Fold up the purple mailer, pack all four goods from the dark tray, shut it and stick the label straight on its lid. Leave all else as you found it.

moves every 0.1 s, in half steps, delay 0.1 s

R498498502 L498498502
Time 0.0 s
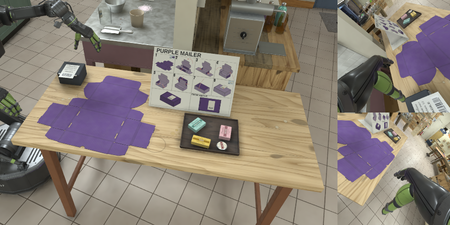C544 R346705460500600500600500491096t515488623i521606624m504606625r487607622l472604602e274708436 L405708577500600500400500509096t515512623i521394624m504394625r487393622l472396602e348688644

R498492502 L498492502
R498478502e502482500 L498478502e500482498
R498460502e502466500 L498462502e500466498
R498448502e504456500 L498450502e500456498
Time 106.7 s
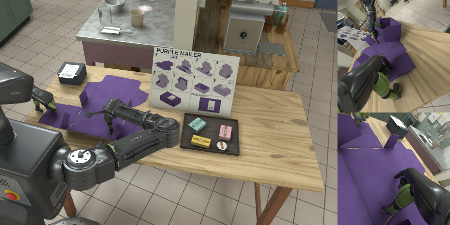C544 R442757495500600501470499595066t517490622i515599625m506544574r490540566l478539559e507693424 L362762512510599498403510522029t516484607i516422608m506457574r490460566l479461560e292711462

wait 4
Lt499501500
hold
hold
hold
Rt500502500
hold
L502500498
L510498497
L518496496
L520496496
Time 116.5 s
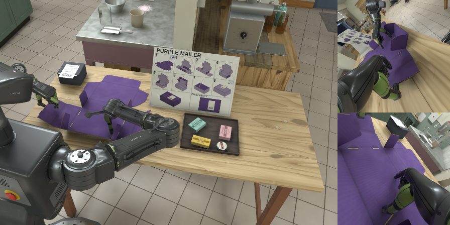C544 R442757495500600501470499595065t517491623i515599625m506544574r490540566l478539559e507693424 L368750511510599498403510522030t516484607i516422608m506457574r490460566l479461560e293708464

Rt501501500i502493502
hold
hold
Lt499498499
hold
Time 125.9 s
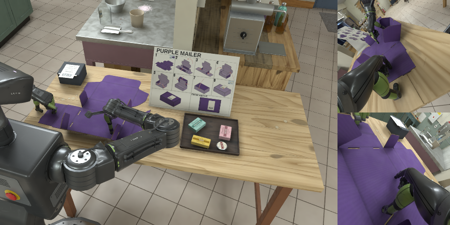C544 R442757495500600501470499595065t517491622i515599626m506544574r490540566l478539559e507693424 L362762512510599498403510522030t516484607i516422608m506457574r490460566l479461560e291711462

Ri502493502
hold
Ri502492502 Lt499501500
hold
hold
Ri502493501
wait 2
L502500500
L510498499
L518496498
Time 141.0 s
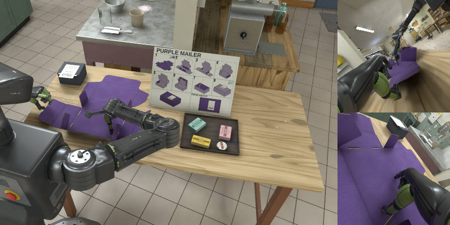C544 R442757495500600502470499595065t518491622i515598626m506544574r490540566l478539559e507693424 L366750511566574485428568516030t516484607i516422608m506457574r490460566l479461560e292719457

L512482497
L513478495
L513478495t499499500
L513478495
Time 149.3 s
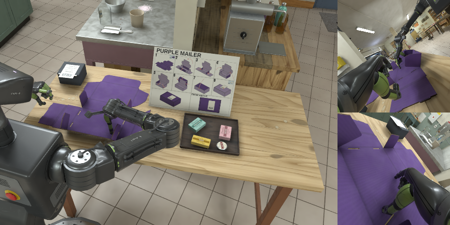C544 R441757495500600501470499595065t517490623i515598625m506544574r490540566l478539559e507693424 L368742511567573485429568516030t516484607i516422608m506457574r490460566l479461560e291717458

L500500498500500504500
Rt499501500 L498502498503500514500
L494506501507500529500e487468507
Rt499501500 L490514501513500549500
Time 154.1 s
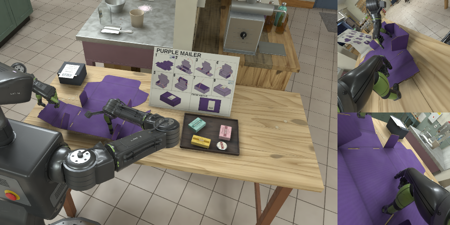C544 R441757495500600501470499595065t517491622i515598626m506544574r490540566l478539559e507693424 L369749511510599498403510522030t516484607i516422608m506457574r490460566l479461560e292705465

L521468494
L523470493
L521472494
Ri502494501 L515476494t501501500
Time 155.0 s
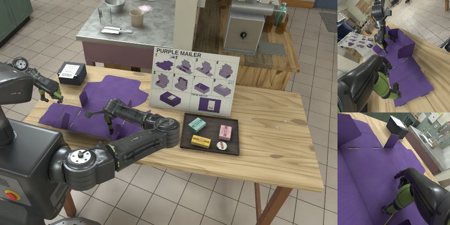C544 R442757495500600501470499595065t518491622i516599626m506544574r490540566l478539559e507693424 L374741509510599498403510522029t516483607i516422608m506457574r490460566l479461560e294703467

L490506501
R501518492 L476516505
L463536508
R501520492 L453556511e482508484
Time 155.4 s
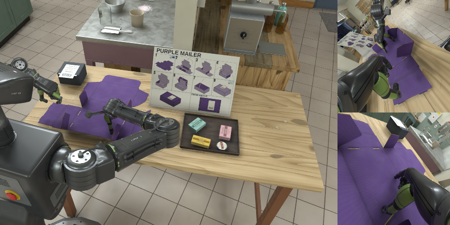C544 R442757495500600501469499595065t517491622i515598626m506544574r490540566l478539559e507693424 L370744510510599498403510522029t516483607i516422608m506457574r490460566l479461560e292704465

R501522492t500501500i501494501 L457570509
L471572507
R503524492i502495501 L486556503
L496534500
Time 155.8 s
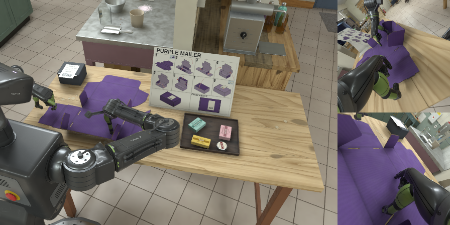C544 R441757495500600502469498595065t517491622i515598626m506544574r490540566l478539559e507693424 L362759512510599497403511522029t516483607i516422608m506457574r490460566l479461560e291708463

L500516500
hold
hold
hold
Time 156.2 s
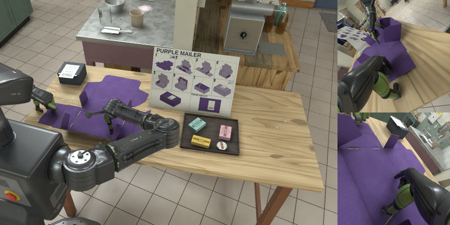C544 R441757495500600502469498595065t517491622i515599625m506544574r490540566l478539559e507693424 L362762512510599498403510522029t516483607i516422608m506457574r490460566l479461560e291709462

Lt499501501
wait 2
Ri502494502 Lt499501500
hold
Lt499502500
Ri502494501
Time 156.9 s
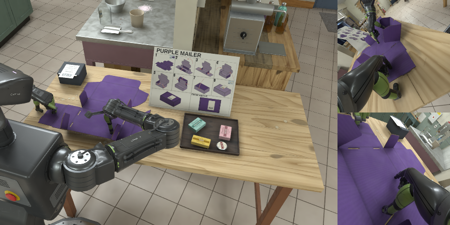C544 R442757494500600501470499595065t517491622i515598626m506544574r490540566l478539559e507693424 L362762512510599498403510522029t516484607i516422608m506457574r490460566l479461560e291709462

Ri502495501
Ri502496501
Ri502496501
Ri502497501 L502504500
L510502497
L515498494
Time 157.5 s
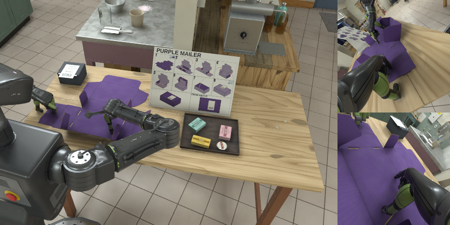C544 R442757494500600501470499595065t517491622i515599626m506544574r490540566l478539559e507693424 L362761512510599498403510522030t516485607i516422608m506457574r490460566l479461560e291709462

L519498494
Ri502498500 L520498496
L514498497t500499500
L508498497
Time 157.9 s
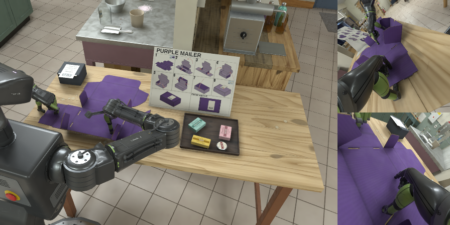C544 R442757494500600501470499595065t517491622i515599625m506544574r490540566l478539559e507693424 L366761511510599498403510522031t515485607i516422608m506456574r490460566l479461560e292709463

L504492500t501499500
Ri502497501 L506484499
Ri502496501 L506478499
L506476497
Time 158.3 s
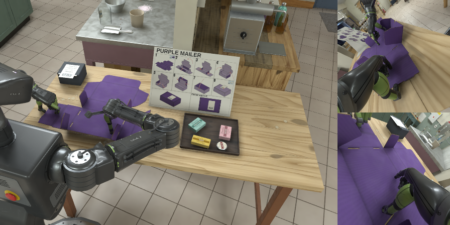C544 R442757495500600501470499595065t517491622i515599625m506544574r490540566l478539559e507693424 L366759511510599498403510522031t516485608i516422608m506457574r490460566l479461560e292709463

Ri502495502 L508476497t500498499
Ri502494502 L510476497t500498498
L512478497t500497498
Ri502494501 L512480497
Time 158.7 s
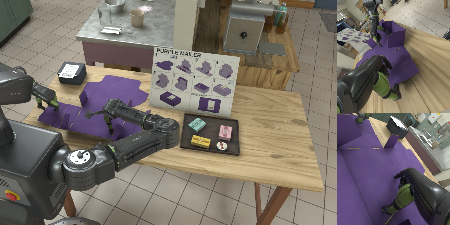C544 R441757495500600502470498595065t517491622i515598626m506544574r490540566l478539559e507693424 L367755511510599498403510522031t516485607i516422608m506457574r490460566l479461560e292707464

L513482495
L515484494
L517488494t500497498
L517490494
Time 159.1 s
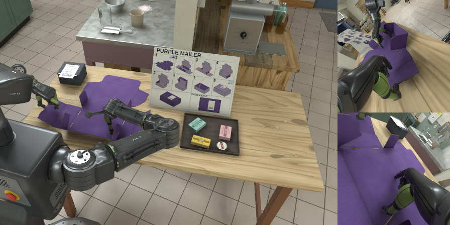C544 R441757495500600502470498595065t517490622i515598625m506544574r490540566l478539559e507693424 L368751510510599498403510522030t516485607i516422608m506457574r490460566l479461560e292706464

Ri502493502 L519488494
L521486494e505490508
L525486491
L527488491
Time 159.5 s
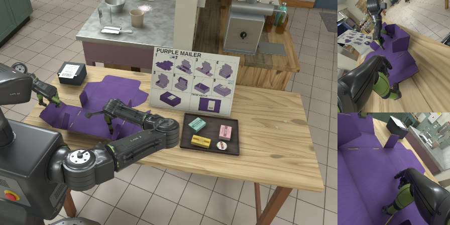C544 R441757495500600502470498595065t517490622i515598626m506544574r490540566l478539559e507693424 L371748510510599498403510522029t516483607i516422608m506457574r490460566l479461560e293704466

L531488491t499499499
Ri502494501 L531492491
L521498494
Lt499500500
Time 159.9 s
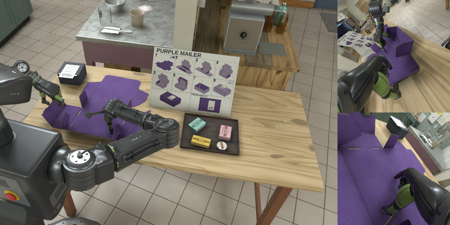C544 R441757495500600502470498595065t517491622i515598626m506544574r490540566l478539559e507693424 L375745509510599498403510522028t516482606i516422608m506456574r490460566l479461560e295704467

hold
L506508497t499501500
hold
Ri502493502 L500500500t499501500
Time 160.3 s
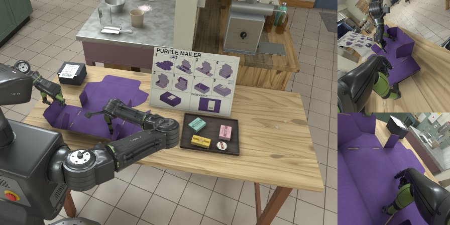C544 R441757495500600502470498595065t517491622i515599625m506544574r490540566l478539559e507693424 L376745509510599498403510522029t516483607i516422608m506457574r490460566l479461560e295704467

L490486501
L475478507498500496500t500501500
L459482510497500490500
L449502511496500484500
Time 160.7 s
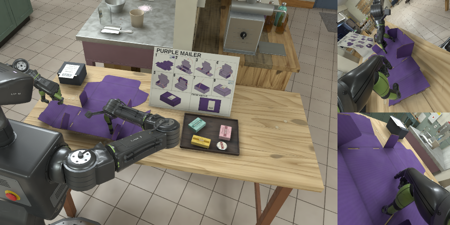C544 R442757495500600502470498595065t518491622i516598626m506544574r490540566l478539559e507693424 L372742509512599497403512522029t515484607i516422608m506457574r490460566l479461560e292703465

L447522512496500480500
L457538511494500481500
Ri502494501 L471546509494500481500
Ri502495501 L484546504496500484500
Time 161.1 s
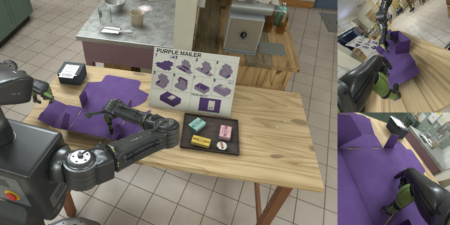C544 R442757495500600502470498595065t517491622i516598626m506544574r490540566l478539559e507693424 L362747512526596494406527521030t515484607i516422608m506457574r490460566l479461560e288707460

L492536501497500488500
L498522500
L500508500500500498500
L502502500
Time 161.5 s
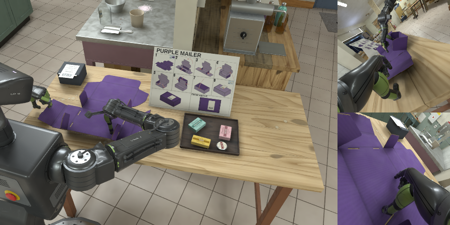C544 R442757495500600502470498595065t517490622i516598626m506544574r490540566l478539559e507693424 L361754512533594492408534521030t515484607i516422608m506457574r490460566l479461560e289710459

Ri501495501
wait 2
Ri502494501
L504498502
hold
Ri502493502
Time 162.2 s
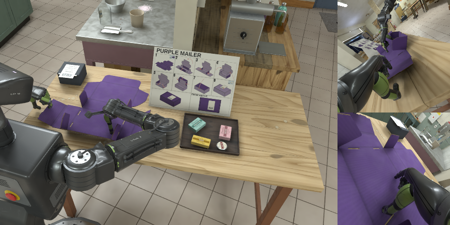C544 R441757495500600502469498595065t517490622i515599625m506544574r490540566l478539559e507693424 L361754512533594492408534521030t515484607i516422608m506457574r490460566l479461560e289711460

hold
Rt500501501
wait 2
L515512494503500508500
L531524491503500514500
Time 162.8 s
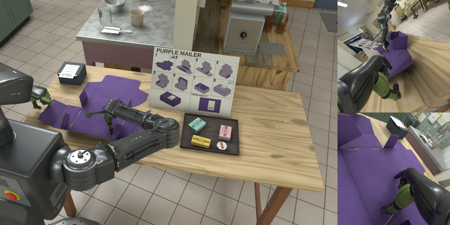C544 R441757495500600502470498595065t517490623i515598626m506544574r490540566l478539559e507693424 L361755512533594493408534521030t515484607i516422608m506457574r490460566l479461560e289711460

R503524492 L541520490e513502511
L539508490500500500500
L535496490497500488500
Rt499502500 L533488490496500480500
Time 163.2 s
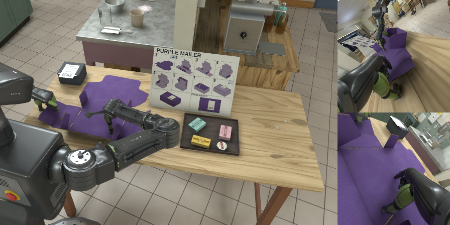C544 R441757495500600502470498595065t517491623i516598626m506544574r490540566l478539559e507693424 L369758510529595493407530521030t515484607i516422608m506456574r490460566l479461560e292712461

Rt500502500 L524480495495500476500
Rt500501500 L516470496493500475500
Ri501494501 L512464497493500475500
L512462497493500475500t501500500
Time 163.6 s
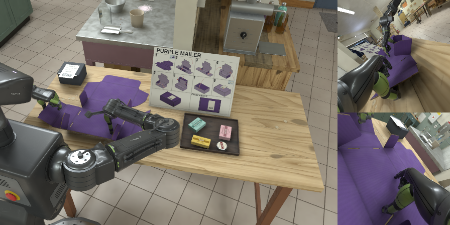C544 R441757495500600502470498595065t517490623i516598626m506544574r490540566l478539559e507693424 L374753509546588489414547520030t515484607i516422608m506456574r490460566l479461560e292715460

Ri501495501 L512462497493500477500
L514460497496500478500
L518460496496500480500
Ri502494501 L522460496494500483500e502500502
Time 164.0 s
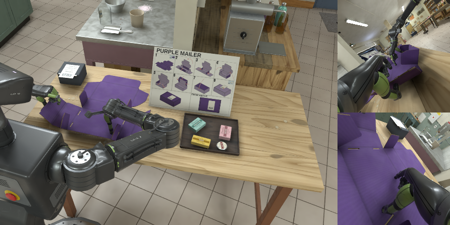C544 R441757495500600502469498595065t517490623i515598626m506544574r490540566l478539559e507693424 L377744508560579487423562518030t516484607i516422608m506457574r490460566l479461560e293717459

Rt501501500 L525460493497500488500t500499500
L529460493499500494500
Ri502494502 L537462490500500502500
L545464489503500510500
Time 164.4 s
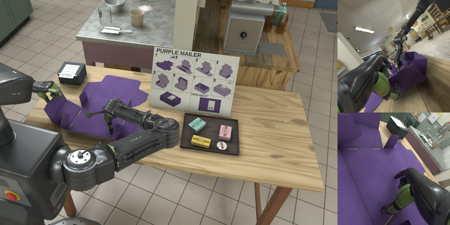C544 R441757495500600502469498595065t517490622i515598625m506544574r490540566l478539559e507693424 L383736507566574485428568517030t517484607i516422608m506457574r490460566l479461560e294716461

L551470489504500520500t499499499
L551478489507500523500
L551484489507500525500
Ri502495501 L547484489506498521500
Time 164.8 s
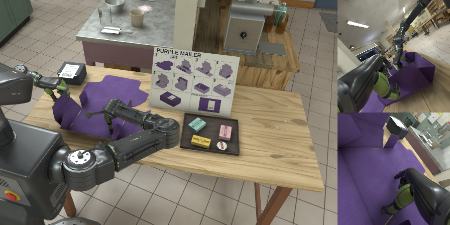C544 R441757495500600502469498595065t517490622i515598626m506544574r490540566l478539559e507693424 L393731505555583487419556519029t516484607i516422608m506457574r490460566l479461560e297711466

L529468493503498514500e512470521
Ri502496501 L512452497e503470514
L500444500e499474510
L500448498e501480508
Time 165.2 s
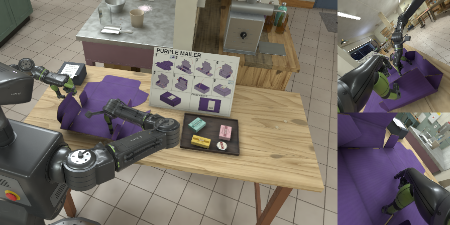C544 R442757495500600502469498595065t518490622i516598626m506544574r490540566l478539559e507693424 L398723504547588489415548519029t516483607i516422608m506457574r490460566l479461560e299705470

Ri501497500 L500468500t500501500e500490504
Le500494502
L500498500
hold
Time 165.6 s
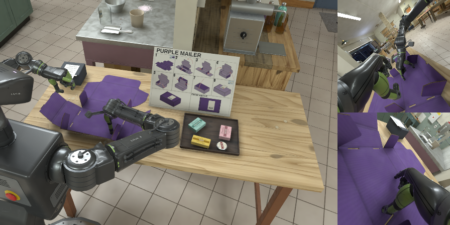C544 R441757495500600501469499595065t517490622i516598625m506544574r490540566l478539559e507693424 L397718504547587489415548519029t516484607i516422608m506456574r490460566l479461560e299703470

Ri501496501
Ri501495501 L502500500
Ri501494502
Ri501493502
Lt500500501i500499502
Lt501504507i500494509m500500510
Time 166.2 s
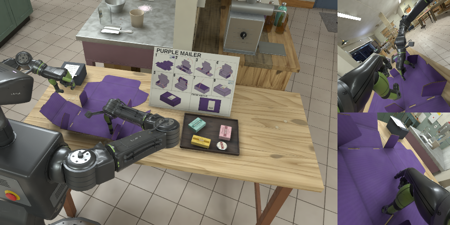C544 R441757495500600502469498595065t517490622i515598626m506544574r490540566l478539559e507693424 L397718504547587489415549519030t516484607i516422608m506457574r490460566l479461560e299703470

Lt504512515i502484516m499489532
Lt499522515i506477514m499460547
Lt497522509i505482507m500446540
Lt498516502i506492502m501450520
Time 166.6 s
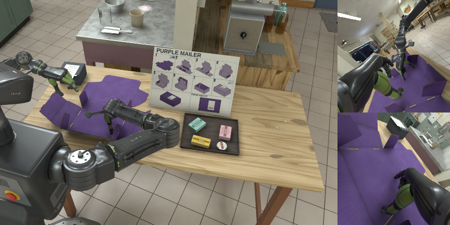C544 R441757495500600502469498595065t517490622i515598626m506544574r490540566l478539559e507693424 L397718504547587489415549519078t516504624i520398625m505424622r490460566l479461560e299703470

Lt499508499i503496499m501470503
hold
hold
L503500506500500504500t500490502i501504500m500506500
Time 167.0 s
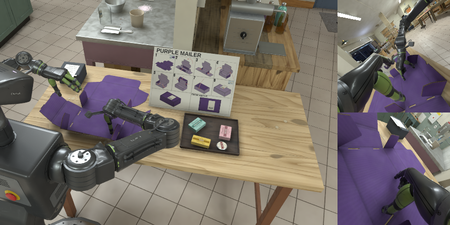C544 R441757495500600502469498595065t517490622i515598626m506544574r490540566l478539559e507693424 L397718504547587489415549519096t515512623i523398626m506394625r490460566l479461560e299703470

L503502514501500506500t500482502i501510500m500512500
L507504523503502510500m500512500
L509506531506500515500t500488500m500512500
L510508537504500518500t500489500i500506499m500512500
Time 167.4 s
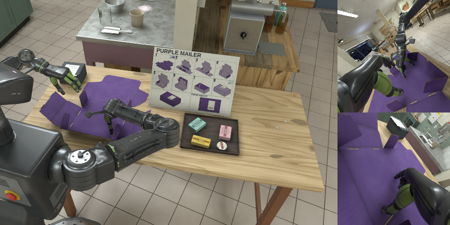C544 R441757495500600502469498595065t517490622i515598626m506544574r490540566l478539559e507693424 L398719508541591491411542520071t515494625i524409626m506408625r490460566l479461560e303702473

Ri502493501 L510510539504500520500t500494500i500510500m500512500
L510508541506500519500t500495500i500511500m500510500
L512508541506500519500t500497500i500509500m500505500
L510508539506500519500m500503500
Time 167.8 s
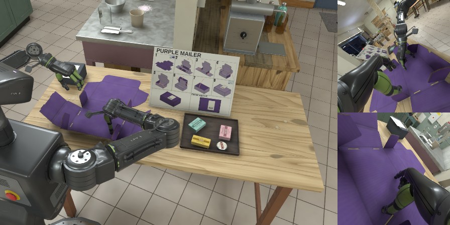C544 R441757495500600502469498595065t518490622i516598625m506544574r490540566l478539559e507693424 L400721517527596493406528521052t515487625i524420626m506421625r490460566l479461560e312698479

Rt501502500 L510510539506500519500t500497500
L510508539506500519500i500502500m500503500
L512508539504500520500t501490499i499506499m500506499r500500498l500500498
L512510539506500517500t500499500i500500499m501500500r499500500l500501500
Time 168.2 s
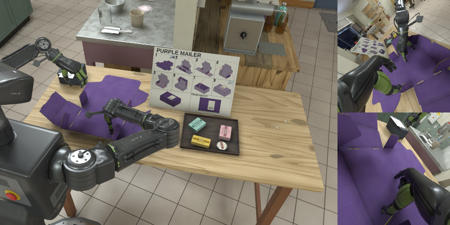C544 R442757495500600502469498595066t518490622i516598625m506544574r490540566l478539559e507693424 L401724526513599496403513522044t515483625i524424626m506424625r490460566l479461559e323693483

Ri501493502 L510512537506500517500i500498500r500500501
L507514531504500516500r500500501l500500501
L507520525503500514500m500499500
L504528516
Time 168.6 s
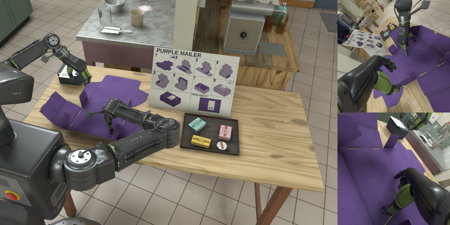C544 R442757495500600502469498595065t518490622i516598626m506544574r490540566l478539559e507693424 L403728533501600499403502523046t515483625i524422625m507422625r490460566l478461560e334689485

L501530506502500504500
L498526502e498504498
Ri501494501 L500518500
Rt500502501 L500508500
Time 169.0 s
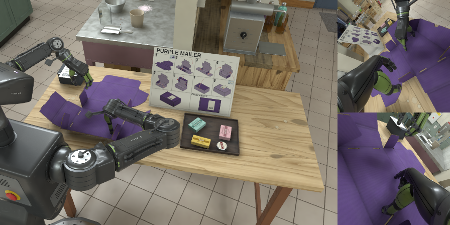C544 R442757495500600502469498595065t518490622i516598626m506544574r490540566l478539559e507693424 L403733534500600500403500523047t515484625i524422626m507422625r490460566l478461560e335690485

hold
hold
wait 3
L498500498
Ri501493502
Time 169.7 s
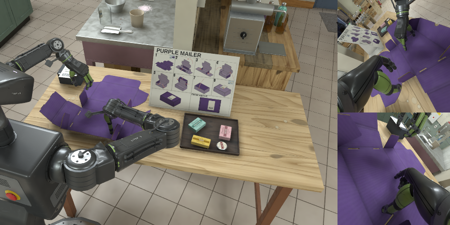C544 R441757495500600502469498595065t518490623i515598626m506544574r490540566l478539559e507693424 L403734534500600500403500523047t515484625i524422626m507422625r490460566l478461560e335691485

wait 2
Ri501494501
Ri501495501
Ri501496501
Ri501496501
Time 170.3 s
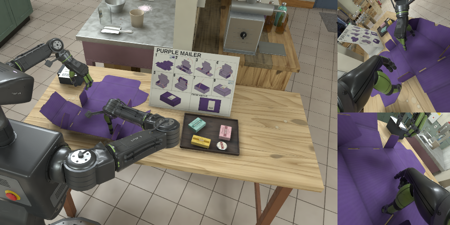C544 R441757495500600501469499595065t517491623i515598626m506544574r490540566l478539559e507693424 L403734534500600500403500523047t515484625i524422626m507422625r490460566l478461560e335691484

hold
Rt500501500i501497500
hold
Ri501498500
Ri501497501
hold
Ri501496501
Ri501495501
Lt500497500i500503500m500502500
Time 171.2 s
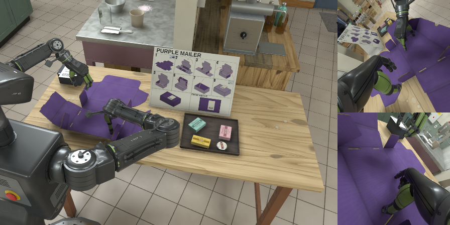C544 R441757495500600501469499595065t517491622i515598625m506544574r490540566l478539559e507693424 L403734534500600500403500523047t515484625i524422626m507422625r490460566l478461560e335691484

L500510500t500494500i500505500m500505500
L500526500i500505500
Ri501494501 L500536498t500495500i500505500m500505500
L500536498t500495500i500505500m500505500
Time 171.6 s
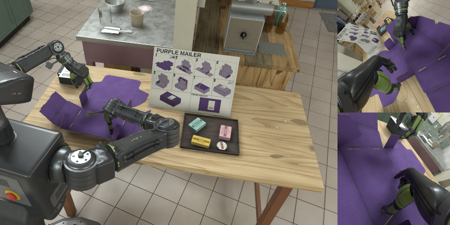C544 R441757495500600502469498595065t517490622i515598625m506544574r490540566l478539559e507693424 L403738534500600500403500522036t515478625i524427626m507427625r490460566l478461560e335693484

Ri501494502 L500536498t500495500i500505500m500505500
Ri501493502 L500536500t500495500i500506500m500505500
L500526500t500495500i500506500m500505500
Lt500495500i500506500m500505500
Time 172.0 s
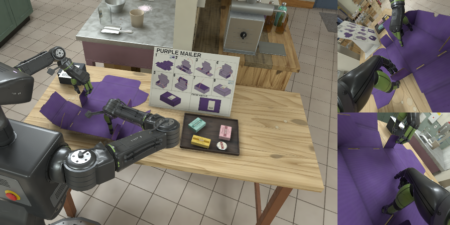C544 R441757495500600502469498595065t517490622i515598626m506544574r490540566l478539559e507693424 L403746534500600500403500523024t515472625i524434626m507434625r490460566l478461560e336697484

Ri502494501 Lt500495500i500506500m500505500
L502498498t500495500i500506500m500505500
Ri502495501 Lt500495500i500506500m500505500
Lt500495500i500506500m500505500
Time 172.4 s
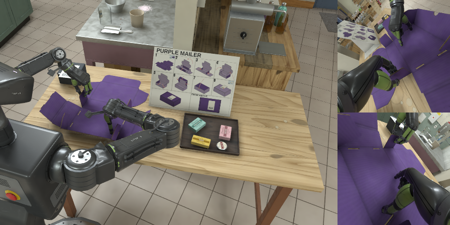C544 R441757495500600502469498595065t518490622i516598626m506544574r490540566l478539559e507693424 L403746534500600500403500523011t515466625i524441626m507440625r490460566l478461560e336697484

Lt500494500i500506500m500505500
Lt499494500i500506500m500505500
Ri501494501 Lt499494499i500505499m500505500
Lt500499499i500502499m500505500
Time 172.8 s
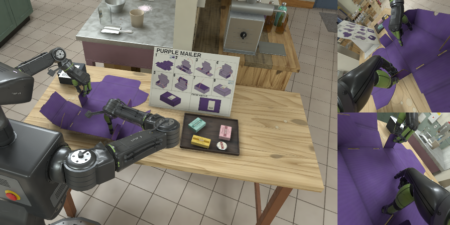C544 R441757495500600502469498595065t518490622i516598626m506544574r490540566l478539559e507693424 L403746534500600500403500523001t515462625i524447626m507446625r490460566l478461560e336697484

Lt501486495i498507497m499504497r500500499l501500499
L502500500t503471487i496514494m499510493r500500497l501500497
Ri501493502 L502498500t506458477i494520490m498516489
Lt506459476i494522489r500500497
